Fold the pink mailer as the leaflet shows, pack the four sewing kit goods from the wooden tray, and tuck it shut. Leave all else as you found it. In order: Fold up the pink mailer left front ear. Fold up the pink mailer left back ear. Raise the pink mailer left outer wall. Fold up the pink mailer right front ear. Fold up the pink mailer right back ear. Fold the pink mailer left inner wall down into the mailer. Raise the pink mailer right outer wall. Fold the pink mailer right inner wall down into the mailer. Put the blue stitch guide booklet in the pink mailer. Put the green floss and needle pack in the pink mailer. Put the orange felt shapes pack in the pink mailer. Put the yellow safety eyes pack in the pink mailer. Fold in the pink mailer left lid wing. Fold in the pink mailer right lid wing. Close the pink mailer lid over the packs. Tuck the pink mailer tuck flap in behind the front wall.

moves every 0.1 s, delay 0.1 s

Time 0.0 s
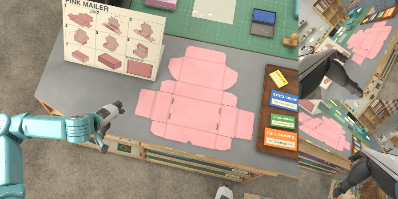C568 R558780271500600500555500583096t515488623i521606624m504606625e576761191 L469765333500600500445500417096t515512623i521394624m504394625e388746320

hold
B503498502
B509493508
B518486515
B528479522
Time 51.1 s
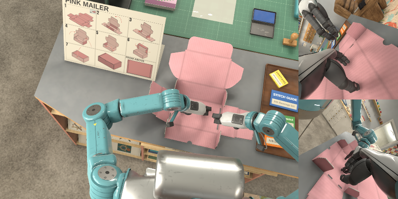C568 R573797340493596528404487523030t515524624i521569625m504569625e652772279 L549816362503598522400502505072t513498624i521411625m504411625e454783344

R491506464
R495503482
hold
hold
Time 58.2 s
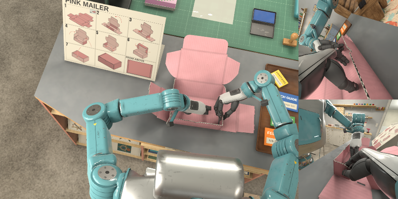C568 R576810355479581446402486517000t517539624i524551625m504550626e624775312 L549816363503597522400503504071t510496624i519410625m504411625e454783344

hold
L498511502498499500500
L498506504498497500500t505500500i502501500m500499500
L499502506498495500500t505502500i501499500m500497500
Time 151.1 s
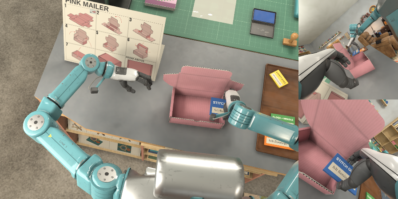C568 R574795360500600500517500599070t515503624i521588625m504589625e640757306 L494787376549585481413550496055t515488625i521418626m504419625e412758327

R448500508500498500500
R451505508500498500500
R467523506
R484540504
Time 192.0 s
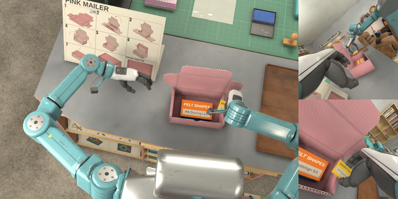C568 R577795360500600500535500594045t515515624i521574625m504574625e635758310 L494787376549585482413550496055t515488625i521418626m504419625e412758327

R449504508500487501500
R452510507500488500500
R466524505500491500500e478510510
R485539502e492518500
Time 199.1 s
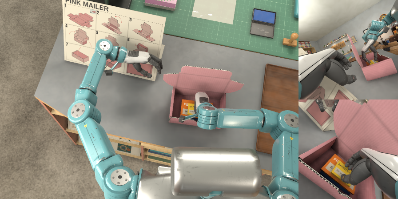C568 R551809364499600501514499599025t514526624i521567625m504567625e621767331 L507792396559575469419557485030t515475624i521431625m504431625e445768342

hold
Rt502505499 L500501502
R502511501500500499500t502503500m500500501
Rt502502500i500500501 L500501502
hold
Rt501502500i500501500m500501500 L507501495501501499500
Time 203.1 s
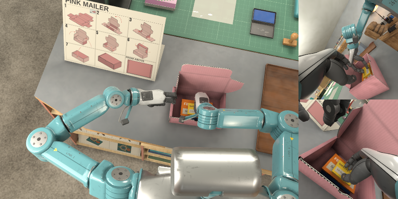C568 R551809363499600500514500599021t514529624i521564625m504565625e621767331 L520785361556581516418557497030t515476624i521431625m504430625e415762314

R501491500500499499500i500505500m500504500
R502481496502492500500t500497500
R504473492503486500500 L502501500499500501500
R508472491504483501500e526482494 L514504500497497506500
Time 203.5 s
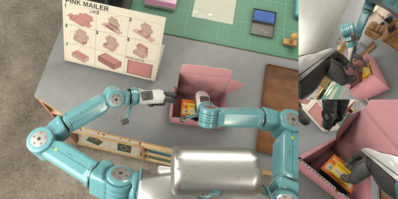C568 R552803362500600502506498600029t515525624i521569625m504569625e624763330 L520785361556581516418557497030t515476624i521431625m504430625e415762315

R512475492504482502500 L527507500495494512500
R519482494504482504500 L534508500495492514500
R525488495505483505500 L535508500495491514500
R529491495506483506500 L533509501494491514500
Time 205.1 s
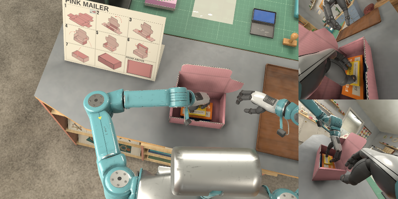C568 R595788360455588511432458560030t515524624i521569625m504570625e671757281 L552808364500600500411500455030t515476624i521432625m504430625e457765348

R521506523498483510500 Li500499500
R519507528497484510500 L498513500t500499500
R516508532497484510500
R508507536498487508500 Lt500498500i499500500
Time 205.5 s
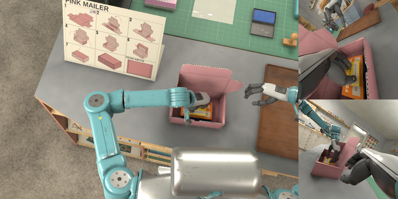C568 R604790369441581496427448544030t515524624i521569625m504570625e662766297 L552808364500600500411500455031t515476624i521432625m504431625e458765348

R499506539498491506500 Lt500494499i500503500m500502500
R495504536499494504500 Lt501491499i500504500
R496503522
R498501508500499499500 Lt501492499
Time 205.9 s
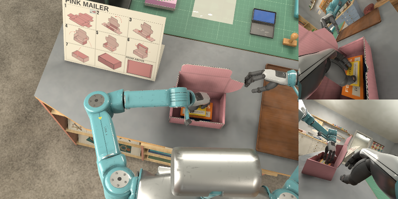C568 R603792383434574487427442536030t515524624i521569625m504570625e648768314 L552808364500600500411500455029t515476624i521432625m504432625e458765348

Lt500494499i500503499
Lt500496500i500502500
Lt500498500i500501500m500499500
Lt500500501i500499500
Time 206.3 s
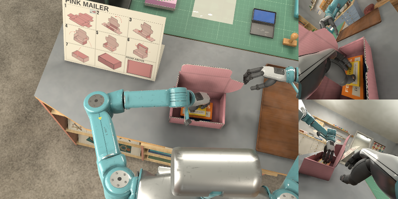C568 R603792383435575487426443536030t515524624i521569625m504570625e648768315 L552808364500600500411500455025t515473624i521434625m504432625e457766348

R501501502
R501501503
Lt500502501i500498501
hold
hold
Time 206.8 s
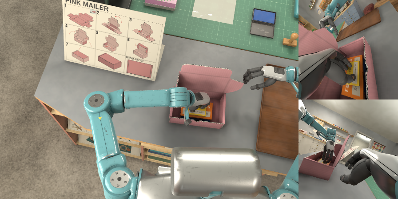C568 R603792384435575486426443536030t515524624i521569625m504570625e647767315 L552808364500600500411500455025t515472624i521433625m504432625e458765348

R485501492501498501500
R471500482503496503500
R473500474509498505500
R483498472514501506500
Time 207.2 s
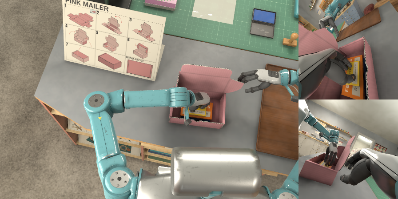C568 R596792379434574487426440531030t515524624i521569625m504570625e650770312 L552808364500600500411500455025t515473624i521434625m504432625e458765348

R487498475516505505500
R485497481516508504500i501501501
R481497485515510504500
R478497487515510504500 Lt500502500
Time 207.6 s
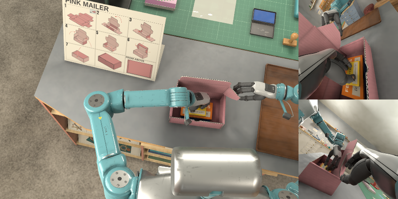C568 R588790369430570513433429522029t515524624i521566625m504570625e660777294 L552808364500600500411500455025t515473624i521434625m504432625e458765348

R472499489515510503500i501505501 Lm500499500
R466501493515510500500
R464503503514510496500 Lt500502501
R467503516512510492500i499500500 Lt500501501
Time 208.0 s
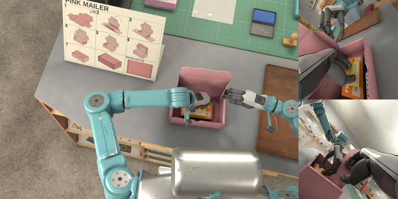C568 R578790367432564535437424516029t515524624i521570626m504566624e661780287 L552808364500600500411500455026t515474623i521434625m504431625e457766348

R479501526509509492500i500499500m500504501 Lt500500501
R490501528506507494500i500499500m500504502 Li500498500
R496501519503504497500e497493513 Lt500501500
R499501508501502499500e500495506
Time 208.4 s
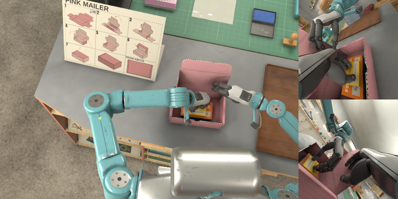C568 R570790377444565550431429515030t515524624i521570626m504569625e658779295 L552808364500600500411500455026t515472624i521433625m504431625e458766348

R501501503m500503501 Lt500502501
Lt500500501i500500501m500501501
Lt500497500i500501500m500501500
R501500499499500500500
R505498484496496503500m499502501 Lt500499500
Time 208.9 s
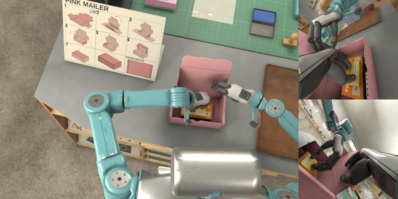C568 R570790377444565551431429515030t515524624i521570626m505570626e658779295 L552808364500600500411500455025t515473624i521434625m504431625e458766348

R511496467493492505500 Li500500501
R516494460490493501500 Lt500501501i500499501
R518492462489496494500 Lm500500501
R520491466489499489500m500499499 Lm500499501
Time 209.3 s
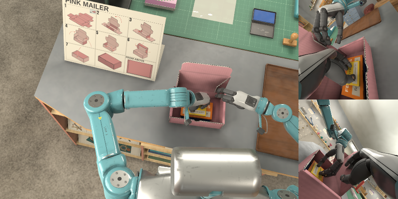C568 R575788363439569539431430518031t515524624i521570626m504571626e665773285 L552808364500600500411500455025t515473624i521434625m504432624e457766348

R520492470490500487500m500498499 Lt500501500
R513496482493500491500 Lt500502500
R505499494 Li500498500
Lt500502501
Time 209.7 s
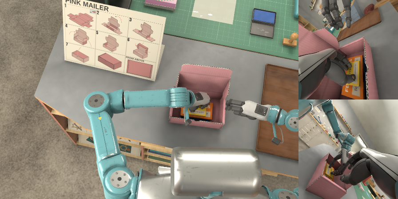C568 R581785353450581531422442525031t515524624i521570626m504570626e670763279 L552808364501600500411501455025t515473623i521434625m504432625e457766348

hold
Lt500501501
hold
R506499508497497499500 L498510500
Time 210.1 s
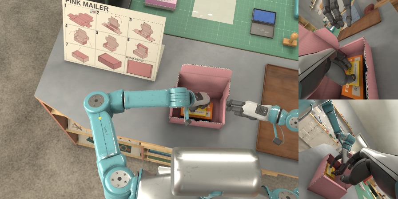C568 R582785352450581531422443525030t515524624i521570626m504570625e670762279 L552808364500600500411500455025t515473623i521433625m504432625e457766348

R518495518493491497500e495499519 L498506499t500503501i500497501m500498501
R526491527489487495500 L499501499t500505501i500496501m500497501
R527489530488486495500 L499496499i500496501
R522491535487487494500 L499486496501503499500t500505500i500496500
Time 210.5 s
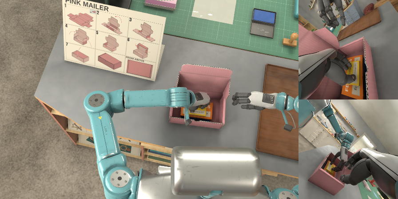C568 R591782361451587511416450519030t515524624i521570626m504569625e666763291 L552808364499600500411499455031t515476624i521430625m504429626e458765348

R515493542487488494500 L497474490504510497500t500502500i500498500m500499500e490484500
R506495545488490493500 L495470485505515496500
R498497541489493493500 L495476485505514496500
R494499537491495493500 L496483486504512496500
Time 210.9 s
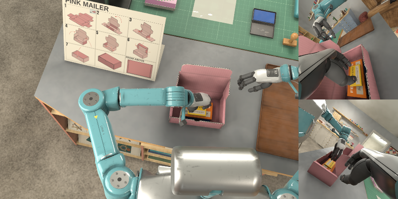C568 R595780378458590489409460514030t515524624i521569626m504569625e651759315 L550797359505600506405506470035t515478624i521428625m504429626e453760348

R488501533492495494500 L496488486504512496500
R471504524493495493500 L496493481505513494500
R455506515493496493500 L496498477506515491500
R449507509494497493500 L496501475506516490500
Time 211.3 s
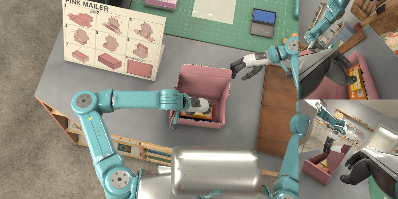C568 R587780387466591477406468511030t515524624i521569626m504569625e634754328 L549794352513599511402514487035t515478624i521428625m504429626e449759346

R455506506496497494500 L496502476506516490500
R473504503 L496505477507515490500
L496511481509512489500
L498521488511506488500
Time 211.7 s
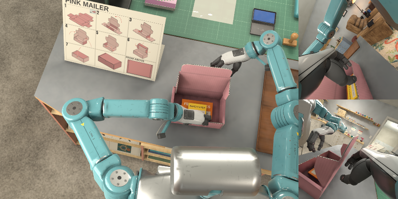C568 R572782389473592471404474509030t515524624i521569626m504569625e618751334 L548795343531594517405529511035t515478624i521428625m504429626e440764341

R501501500 L500530495513500486500
L500535499514498486500
L500532502513497488500
L500522506509497493500
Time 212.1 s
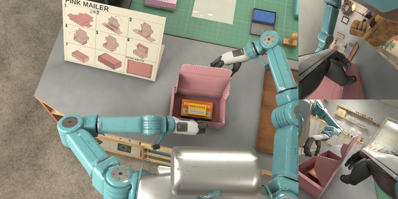C568 R572782389473592472404474509030t515524624i521569626m504569625e619751334 L549808342549580535413545519035t515478624i521428625m504429626e432780327

L501511508505498497500
L501504506503499499500
hold
hold
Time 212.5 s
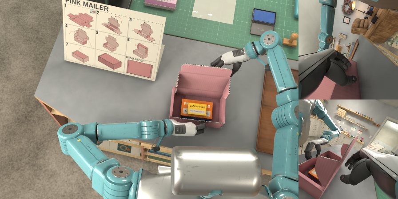C568 R572782389472592472404474509030t515524624i521569626m504569625e619751334 L549811344551576540414547520035t515478624i521428625m504428626e432783324

hold
hold
L500500500
R499500499
Lm501500499
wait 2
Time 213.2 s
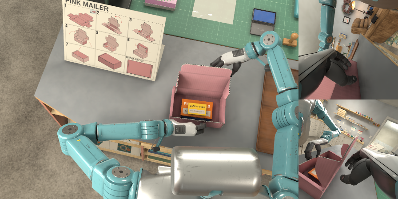C568 R572782388473592472404474509030t515524624i521569626m504569625e619752334 L549811344551576540414547520035t515478624i521428625m504429625e432783324

hold
R496498488500500493500e518496495 L501500500500499500500t500498500i500502500m499502501
R491497476500500486500e529493491 L501500501t500496499i500503499m499500500
R488499470502500483500 Lt500498500i500502500m499501500
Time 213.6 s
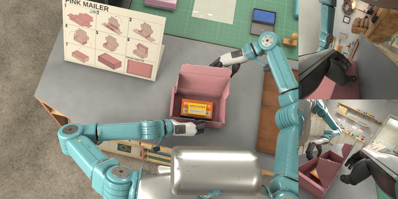C568 R571782385479594472402481509030t515524624i521569626m504569625e622751333 L549811344550576540414547519033t515477624i521429625m504429625e432784324

R486502471505500483500 L500500501t500497500i500502500m500501500
R485507472508500485500 Lt501492499i500505500m500503500
R486513472510500487500 Lt501488497i500508498m500504499
R489518474512499489500 Lt500503500i500498500m500500501
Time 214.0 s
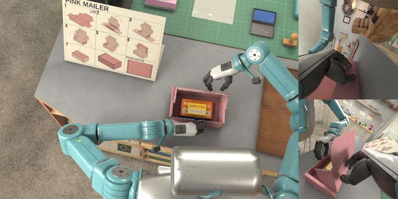C568 R566784372504598483401505510029t515524624i521567625m504569625e634747329 L549810344550576540414547519020t516469623i521435625m504432625e433784324

R491520477511498492500i500503501 L500500500499500500500
R495515486507499496500i500504501e509499495 L498499492493503501500i500495501
L497497483488506503500
Ri501504500 L494495479486506506500
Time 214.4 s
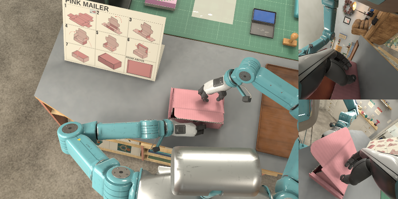C568 R564790367511599494401512510030t515524624i521568625m504569625e637747327 L549810342551579534414547519030t515475624i521431625m504431626e432782325

R500501500i501504500 L492494479486504508500
R500506498501499499500 L489493481487502511500
R499510495504499499500i500504501 L489492482488501513500
R500513495505499499500 L491489486489501514500
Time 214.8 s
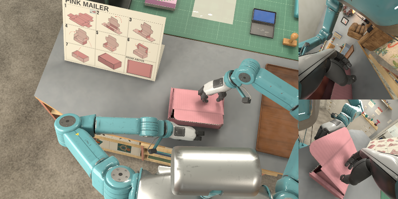C568 R564791366512599495401512509030t515524624i521569625m504569625e638747326 L545808333541590516409539515030t515476624i521431625m504431626e431774330

R500514495505499499500 L494485490491501514500
R500515496505499498500 L498481495493501515500
R499514497506499498500 L501477499495501517500
R499509499 L503477502496501518500e530469528
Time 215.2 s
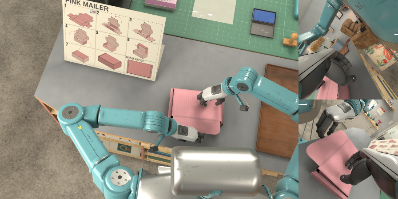C568 R563797364514599504401514509031t515524624i521570625m504569625e640749324 L542800329517598503402517512030t515476624i521431625m504431626e439763340

R500504500 L504480506497500517500
Ri500502500 L505489515499500517500
L506497522500500516500
L504501516500500510500
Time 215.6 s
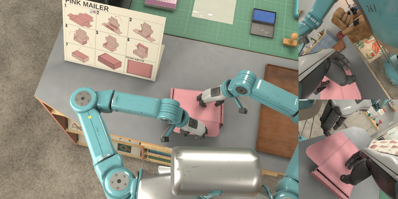C568 R563798364514599505401514509031t515524624i521570625m504569625e641750324 L543795334493600501401493512030t515476624i521431625m504431626e452753349

Ri500501501 L502501506
hold
L500500501501500500500
Ri500501500
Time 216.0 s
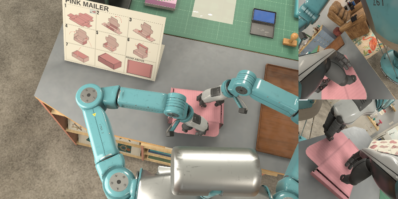C568 R563798364514599505401514509031t515524624i521570626m504569625e641750324 L543795335490599501401490512030t515476624i521431625m504431626e453752349

L500500500
Rt500495500i500507500m500505500 L498505499
Rt500490500i500513500m500510500 L495512497
R499496505499504500500i500514499 L495513496
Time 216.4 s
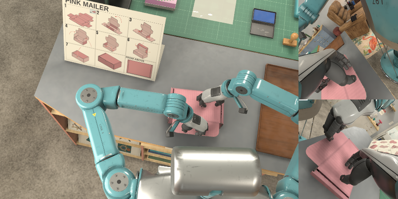C568 R563798364514599505401514509039t515520624i521574626m504574626e641750324 L542798335489599502401489512030t515476624i521431625m504431626e453753349

R498488514497511501500i500512499 L497507497
R502487521496517500500i500503500 Lm500500499
R510494524496519498500i500497500
R515500525497519496500i500495501e495491503
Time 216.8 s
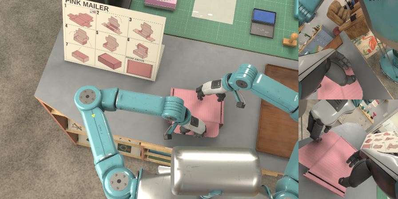C568 R565794371515599497405515528052t515514624i521583625m504579626e638747326 L541799334490599502401490512030t515476624i521431625m504431625e452754348

R517502526497519496500i500496500e495492503
R515507521498516497500
R510519513498510498500
R505522505499505498500 Lm500500501
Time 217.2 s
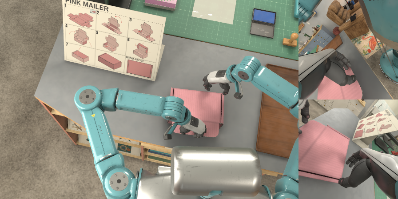C568 R571797379518598490414521547050t515514624i521579625m504579626e637746327 L541799334490599501401490512030t515476624i521431625m504431625e452754348

R502517501500502499500
R500510499 L500506500501500500500
L500516500503500500500
L500523499504500500500m499499500
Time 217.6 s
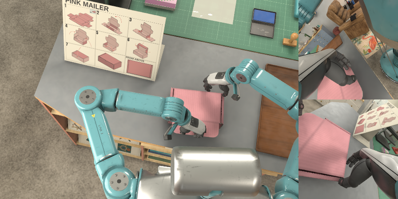C568 R571802380519598489416522549051t514513624i521579625m504579626e636749327 L542801334490599503401490512030t515476624i521431625m504432625e452755348

Rt501501500 L499527499504500500500m499498501
L499528499504500500500m499496502
Rt501502500 L498529499504501500500
L499517500504501500500m500495503
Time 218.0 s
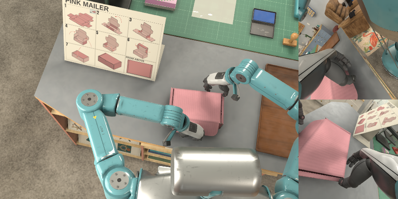C568 R571802380519598489416522549051t514513624i521579625m504579626e636749327 L541812334491599510401490512030t515476624i521431625m504431625e451762347

Rt502502501 L500495501504500500500m500496501e500494502
Rt502503501 L501479502504500500500m500498501e502484504
L501474503503500501500e504480505
L502474506502500503500m500499500
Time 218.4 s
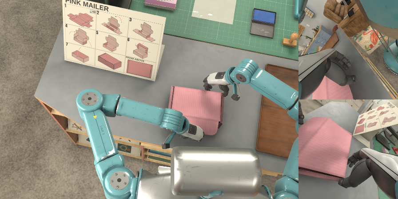C568 R571802380519598489416522549051t515513625i521580625m504579626e636749327 L541808334491599515401489513031t515476624i521431625m504429626e452759348

Rt502503500 L503475511501499504500
Rt502504500 L504480517500499505500
L504487523500499506500m499499500
Ri501498501 L504493522501499505500
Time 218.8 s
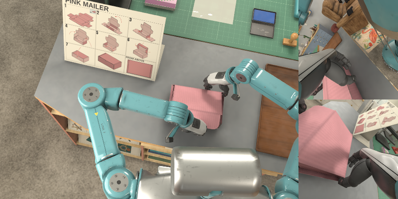C568 R572802380519598489416522550051t515514625i520581625m504579626e636749327 L542799338485598516402483513031t515476624i521431625m505429626e455752350

Lm498500499
Ri502497500 L501499505
hold
L501500502499499501500m499500500
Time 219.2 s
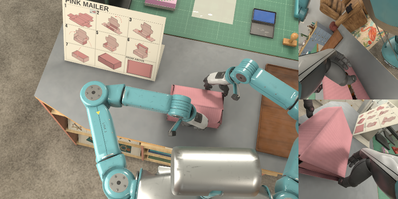C568 R571802380519598489416522550051t515514625i521580626m504579626e636749327 L542798342482597517403480513031t515476624i521431625m504430625e457749351

Ri502497500 Lm499500500
Rt501504499
L500500503
Rt501504499 L500499508501500501500
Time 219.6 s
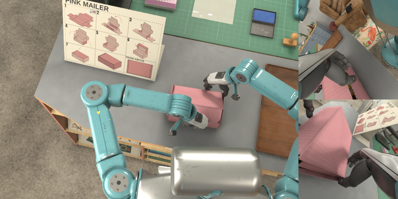C568 R572802380519598489416522550050t516514624i522580626m504579626e636749327 L543798342482597516403479513031t515476624i521431625m504430625e458749351

L500499514501501503500
Rt500504500i501497499 L500499518500502503500
L500500518500502503500m499501500
L499503514500501503500
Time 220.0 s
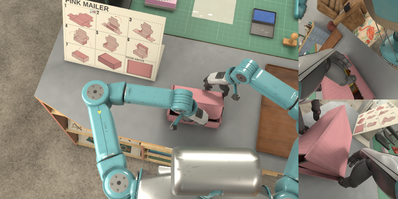C568 R572802380519598489416522550050t516514624i522580625m504579626e636749327 L543797347479596517404476516031t515476624i521431625m504429625e458749351

Ri500497500 L499508510499500502500
L500511506498499501500m500502500
R499500499 L500513503497499501500
R500490501500501501500 L500509501m500503500
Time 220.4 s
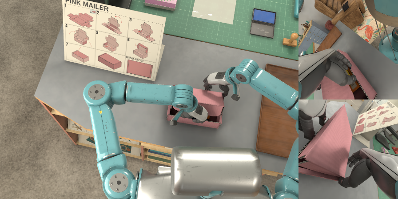C568 R572802380519598489416522550050t515514624i521580625m504579626e636749327 L542800350477596516405474517031t515476624i521431625m504430625e459750351

R500478502500502501500i501496500
R496475500499497503500t500500501 Lm500501500
R490480498499489504500t499497500i500501500 L499502501500499500500t500496500i500502500m501501500
R487488496498484505500i499503500 Lt500493499i500504499m501502499
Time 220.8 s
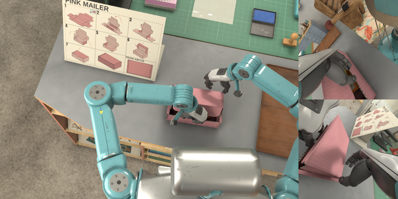C568 R570794380516598489413519545046t515516625i522576625m504579626e636746328 L542802350477596515405474517030t516476624i521431625m504431625e460751351

R487492495498483506500e493501504
R487495494498483506500t500499500 Lt500495499i500502500m500501500
R487493492499484505500 L500502500t500496499i500499500
R488491482500487504500 Lt500497500
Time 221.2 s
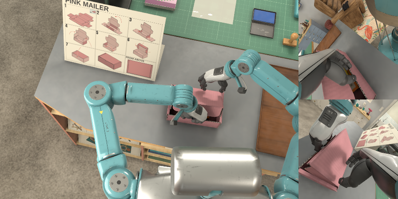C568 R564791378511599490404514525050t515514624i521579625m504579626e633747329 L542802351476596515405474517027t516475624i521435625m504432625e460751351

R489489472502491502500 Lt500498500
R493498473502495501500 Lt499499500i500498501m500501500
R496509480502498500500 Lm500500499
R497516485502499498500 Lm500499500
